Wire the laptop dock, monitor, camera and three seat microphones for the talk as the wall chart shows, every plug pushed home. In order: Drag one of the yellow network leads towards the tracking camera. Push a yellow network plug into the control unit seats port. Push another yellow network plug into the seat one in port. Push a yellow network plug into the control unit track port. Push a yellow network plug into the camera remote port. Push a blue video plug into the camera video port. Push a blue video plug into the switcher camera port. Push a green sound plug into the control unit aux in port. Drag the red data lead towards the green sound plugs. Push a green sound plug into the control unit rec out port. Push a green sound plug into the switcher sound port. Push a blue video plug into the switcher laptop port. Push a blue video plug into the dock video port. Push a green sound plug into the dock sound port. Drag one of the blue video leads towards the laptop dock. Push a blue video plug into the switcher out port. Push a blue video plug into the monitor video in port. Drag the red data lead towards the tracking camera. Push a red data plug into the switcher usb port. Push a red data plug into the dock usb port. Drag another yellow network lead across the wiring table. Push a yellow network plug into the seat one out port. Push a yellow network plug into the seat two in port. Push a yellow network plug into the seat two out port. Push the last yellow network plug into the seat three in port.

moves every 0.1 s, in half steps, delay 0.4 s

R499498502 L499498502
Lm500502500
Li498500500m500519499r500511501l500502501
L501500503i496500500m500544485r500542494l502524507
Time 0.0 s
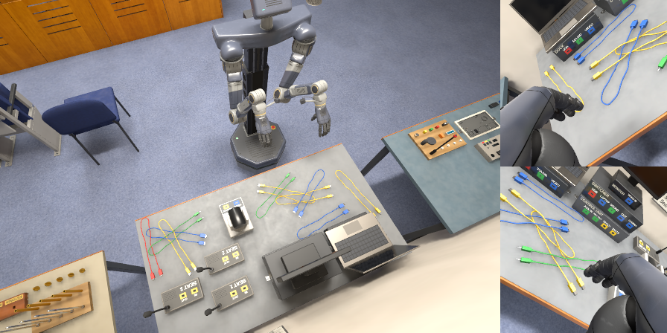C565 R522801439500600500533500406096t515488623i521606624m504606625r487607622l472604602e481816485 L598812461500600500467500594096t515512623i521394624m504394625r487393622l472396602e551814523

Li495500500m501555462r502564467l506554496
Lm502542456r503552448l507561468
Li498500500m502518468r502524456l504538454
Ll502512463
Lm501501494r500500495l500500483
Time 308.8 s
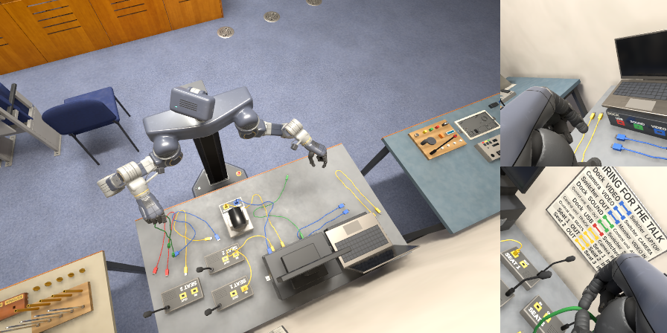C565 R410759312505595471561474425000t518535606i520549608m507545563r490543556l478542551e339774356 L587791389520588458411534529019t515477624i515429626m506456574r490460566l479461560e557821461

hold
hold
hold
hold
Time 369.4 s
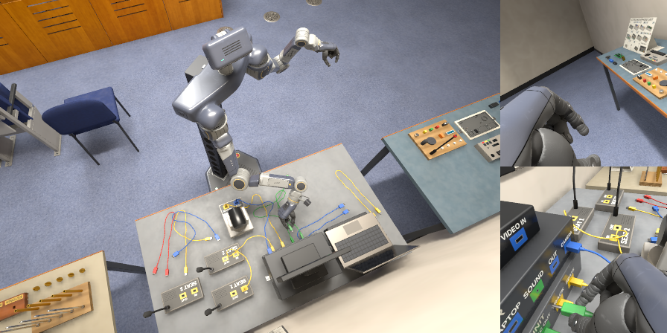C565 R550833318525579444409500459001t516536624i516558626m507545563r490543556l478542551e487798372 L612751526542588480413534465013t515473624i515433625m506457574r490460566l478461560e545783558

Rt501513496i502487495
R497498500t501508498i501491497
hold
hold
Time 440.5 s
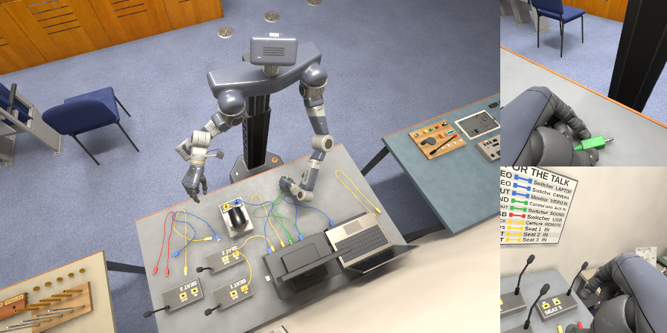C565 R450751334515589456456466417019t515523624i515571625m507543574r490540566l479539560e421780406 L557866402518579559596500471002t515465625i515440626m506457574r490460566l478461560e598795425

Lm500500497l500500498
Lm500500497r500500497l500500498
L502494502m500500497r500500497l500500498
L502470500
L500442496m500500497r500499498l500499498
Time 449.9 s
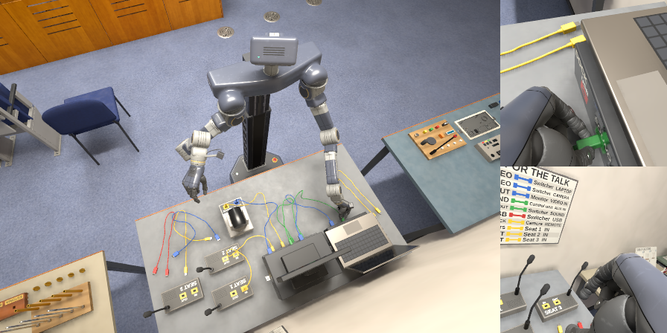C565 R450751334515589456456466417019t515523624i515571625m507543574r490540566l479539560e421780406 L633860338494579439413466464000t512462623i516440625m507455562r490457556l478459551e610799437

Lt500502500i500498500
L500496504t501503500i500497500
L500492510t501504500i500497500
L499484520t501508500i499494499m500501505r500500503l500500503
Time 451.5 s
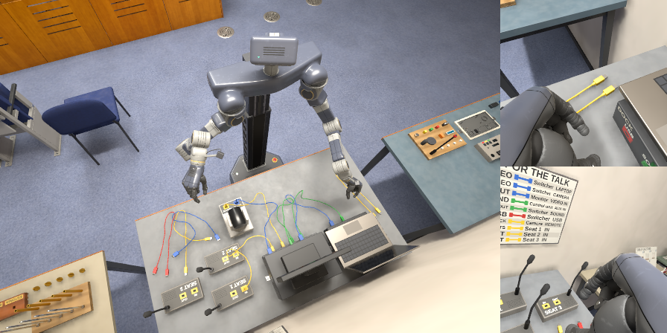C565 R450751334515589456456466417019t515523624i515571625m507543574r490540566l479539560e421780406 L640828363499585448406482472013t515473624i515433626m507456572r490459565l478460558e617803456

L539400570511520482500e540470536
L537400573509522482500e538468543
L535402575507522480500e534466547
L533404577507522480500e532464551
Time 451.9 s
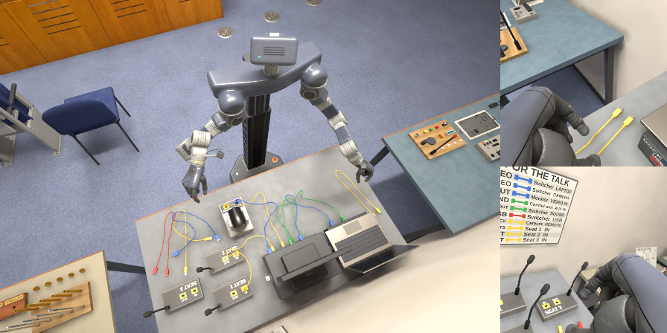C565 R450751334515589456456466417019t515523624i515571625m507543574r490540566l479539560e421780406 L649806377505589455401497483013t515473624i515433626m507457574r490460566l478460559e624799464

L533404577505522480500e528462553
L531404579505524480500e522462557
L529404581503524480500e516464559
L525408579501524480500e511468562
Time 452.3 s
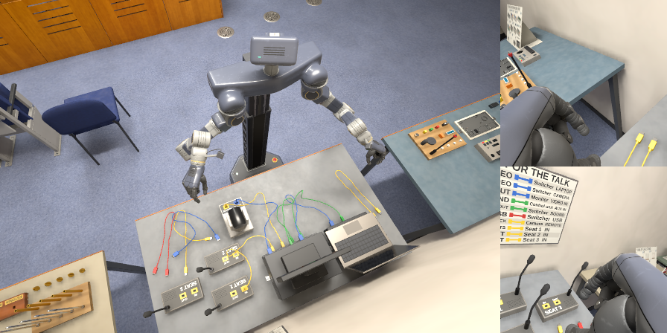C565 R450751334515589456456466417019t515523624i515571625m507543574r490540566l479539560e421780406 L657785393511591459401512500013t515473624i515433626m507457574r490460566l479461560e632793473

L523416575501524482500e504472558
L516434561502518488500e502476544
L510454544500512494500
L505476522
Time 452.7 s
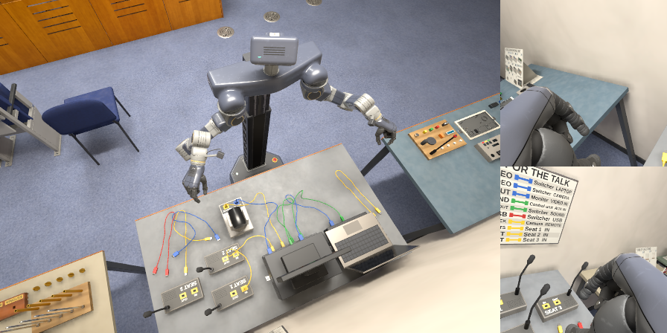C565 R450751334515589456456466417019t515523624i515571625m507543574r490540566l479539560e421780406 L664764410518590460405527518013t515473624i515433626m507457574r490460566l479461560e637785486

L502492508
L500500502500500500500
hold
B500499499
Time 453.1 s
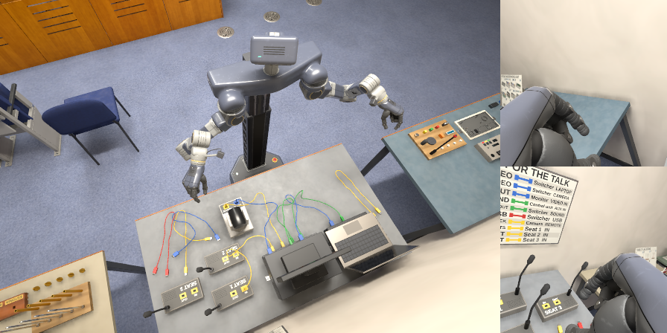C565 R450751334515589456456466417019t515523624i515571625m507543574r490540566l479539560e421780406 L667751422520588458411534529013t515473624i515433626m507457574r490460566l479461560e638779496

B499493493
B496481481
B493468467
B490456456
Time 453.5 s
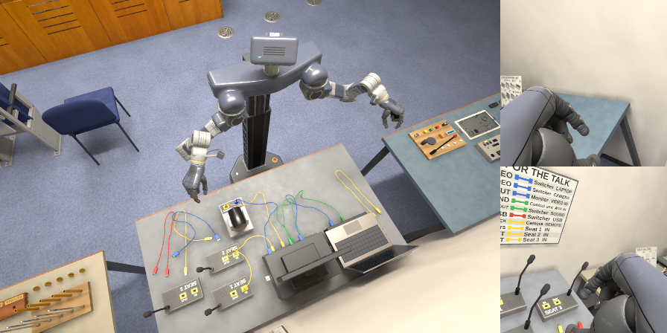C565 R450751334515589456456466417019t515523624i515571625m507543574r490540566l479539560e421780406 L668751422520588458411534529013t515473624i515433626m507457574r490460566l479461560e638779496

B488448448
L488494502500500498500 B487444443
L499498504 B487444442
B487447445
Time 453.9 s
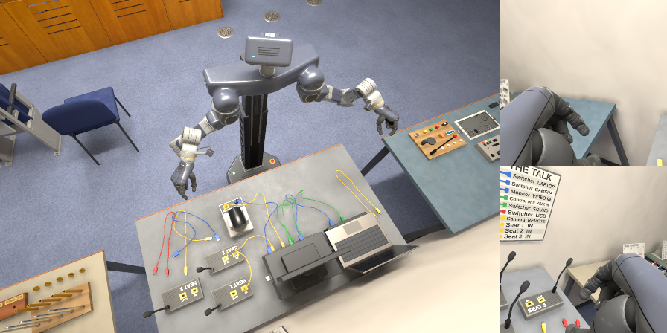C565 R432750338511589455450466420019t515523624i515571625m507543574r490540566l479539560e410780411 L656752410516589456413533536013t515473624i515433626m507457574r490460566l479461560e632779488

B489453452
B491462461
B494474473
B497488487
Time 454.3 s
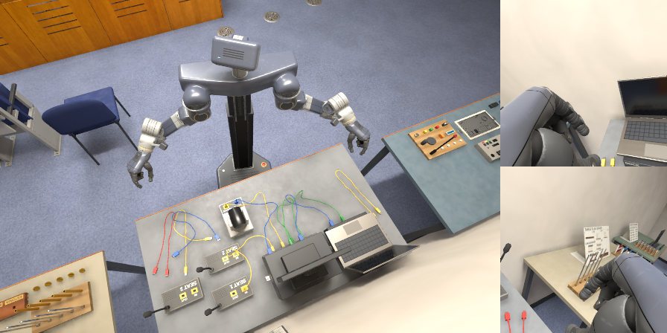C565 R383751352504589454437466430019t515523624i515571625m507543574r490540566l479539560e377780427 L615751385510588454420534550013t515473624i515433626m507457574r490460566l479461560e609779467

hold
hold
hold
hold
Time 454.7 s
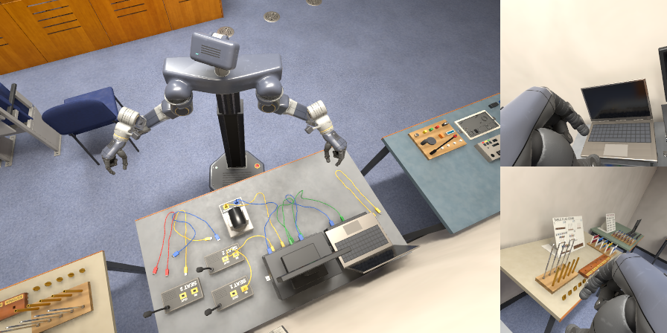C565 R355752366500588453430466437019t515523624i515571625m507543574r490540566l479539560e354780443 L589750373505588453426535558013t515473624i515433626m507457574r490460566l479461560e589779453

hold
hold
hold
hold
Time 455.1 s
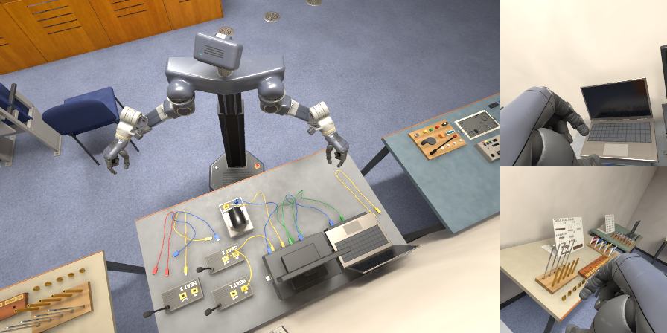C565 R359751365499589454430466437019t515523624i515571625m507543574r490540566l479539560e354780443 L593752373504588454426534558013t515473624i515433626m507457574r490460566l479461560e589779453

hold
hold
Rt500498501i500502501
Rt500489502i499512502
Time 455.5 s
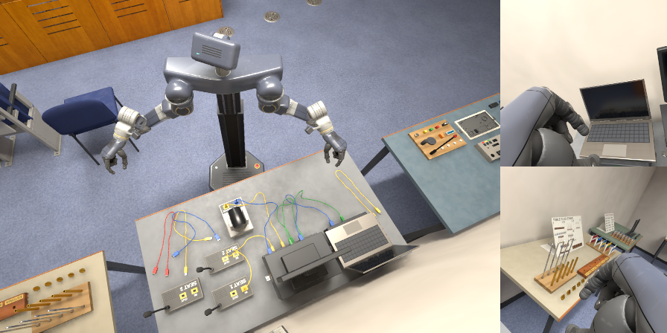C565 R357751365499589453430466437019t515523624i515571625m507543574r490540566l479539560e354780443 L591751373505588453426534558013t515473624i515433626m507457574r490460566l479461560e589779453

Rt500477501i500524500
Rt500471499i500529498
Rt500475497i501522497
hold
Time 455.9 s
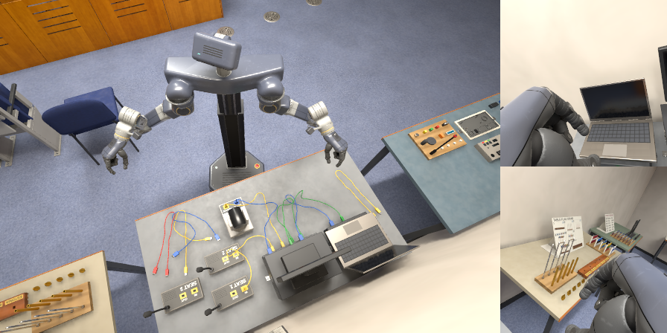C565 R357751365499589454430466437022t515522625i515573626m507543574r490540566l479539560e354780443 L592751373504588453426534558013t515473624i515433626m507457574r490460566l479461560e589779453

hold
hold
hold
R503502501t501503501i500499500
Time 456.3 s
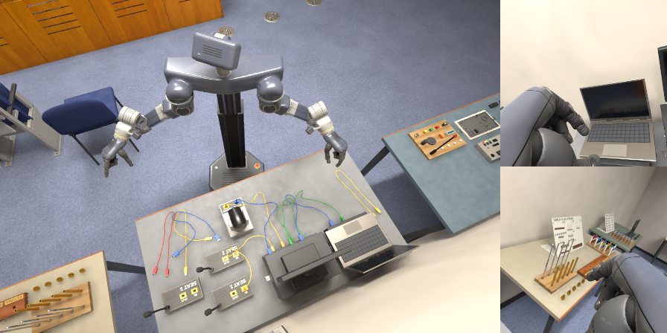C565 R357751365499589453430466437068t515491624i515604624m507544574r490540566l479539560e354780443 L592751373504588453426534558013t515473624i515433626m507457574r490460566l479461560e589779453

R518512497504496500500t500514501i499491501
R537528491508492499500t500516501i499488501
R555554486511486500500t500513498
R564578482516482502500t500509493
R570594480518480501500t501511485i501494490e531544502
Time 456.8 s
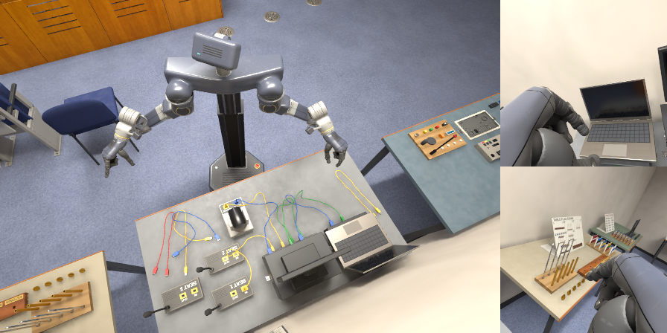C565 R359752365499589455431467436064t515492624i515598626m507544574r490540566l479539560e355781442 L592751373504588453426534558013t515473624i515433626m507457574r490460566l479461560e589779453

R570602480518480501500t501510485i501491486e536548509
R568604481516480502500t501511489i501489483e542550509
R566606482517480504500t501511495i501490489e545550510
R562608481517480504500t501512498i501490495e545546514
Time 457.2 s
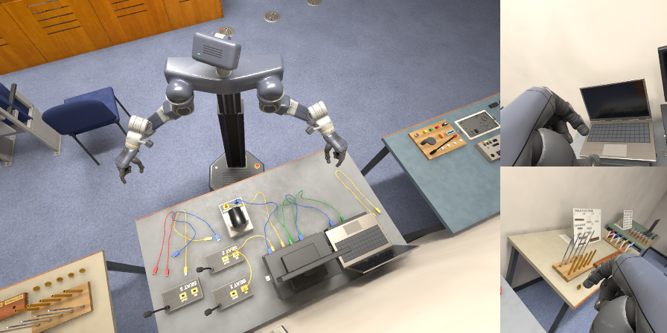C565 R370765361503593463438473426044t515508620i515590626m507544574r490540566l479539560e358786441 L592751373504588453426534558013t515473624i515433626m507457574r490460566l479461560e589779453

R559610480515480505500t500505499i501490499e545542516
R555612482515482505500t501505500i501495500e544538517
R553612483515482505500i501495500e541532516
R550612484513484505500t500498500i500498499e538526515
